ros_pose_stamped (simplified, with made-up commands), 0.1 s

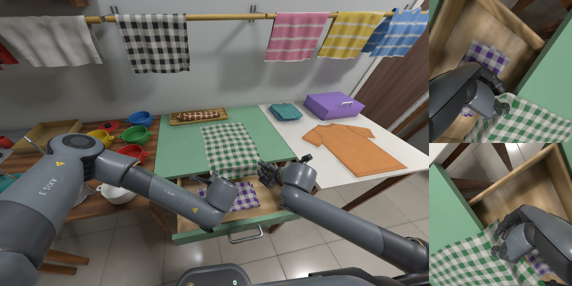R 481 -247 800, 88 34 -33, -25 -25 -93, 23, tips 17 27 124, 25 67 124, 6 67 124, -13 40 67. L 463 -39 794, 93 -16 -33, 30 -22 93, 23, tips 17 -27 124, 25 -66 124, 6 -66 124, -13 -40 67. Base. Head -6 45. Camera 131 -8 1320, 71 -7 -70, -10 -100 0
right_pose: {position: {x: 0.4814, y: -0.2473, z: 0.8002}, orientation: {x: -0.704, y: 0.413, z: -0.361, w: 0.452}}
right_gripper: {position: 0.0228}
right_thumb: {thumb_x: 0.0169, thumb_y: 0.0273, thumb_z: 0.1235}
right_index: {index_x: 0.0253, index_y: 0.0666, index_z: 0.1243}
right_middle: {middle_x: 0.0056, middle_y: 0.0665, middle_z: 0.1244}
right_ring: {ring_x: -0.0131, ring_y: 0.0402, ring_z: 0.0668}
left_pose: {position: {x: 0.4627, y: -0.0391, z: 0.7939}, orientation: {x: 0.665, y: 0.474, z: 0.407, w: 0.409}}
left_gripper: {position: 0.0227}
left_thumb: {thumb_x: 0.0170, thumb_y: -0.0272, thumb_z: 0.1236}
left_index: {index_x: 0.0253, index_y: -0.0663, index_z: 0.1242}
left_middle: {middle_x: 0.0056, middle_y: -0.0665, middle_z: 0.1244}
left_ring: {ring_x: -0.0131, ring_y: -0.0402, ring_z: 0.0666}
base: {forward: 0.0000, left: 0.0000, turn_left: 0.000}
head: {pan: -0.098, tilt: 0.781}

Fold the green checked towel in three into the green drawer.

right_pose: {position: {x: 0.4814, y: -0.2474, z: 0.8003}, orientation: {x: -0.704, y: 0.413, z: -0.361, w: 0.452}}
right_gripper: {position: 0.0230}
right_thumb: {thumb_x: 0.0169, thumb_y: 0.0275, thumb_z: 0.1235}
right_index: {index_x: 0.0252, index_y: 0.0665, index_z: 0.1244}
right_middle: {middle_x: 0.0056, middle_y: 0.0664, middle_z: 0.1244}
right_ring: {ring_x: -0.0133, ring_y: 0.0400, ring_z: 0.0670}
left_pose: {position: {x: 0.4627, y: -0.0391, z: 0.7940}, orientation: {x: 0.665, y: 0.474, z: 0.408, w: 0.409}}
left_gripper: {position: 0.0224}
left_thumb: {thumb_x: 0.0170, thumb_y: -0.0275, thumb_z: 0.1236}
left_index: {index_x: 0.0251, index_y: -0.0666, index_z: 0.1242}
left_middle: {middle_x: 0.0056, middle_y: -0.0664, middle_z: 0.1244}
left_ring: {ring_x: -0.0132, ring_y: -0.0406, ring_z: 0.0665}
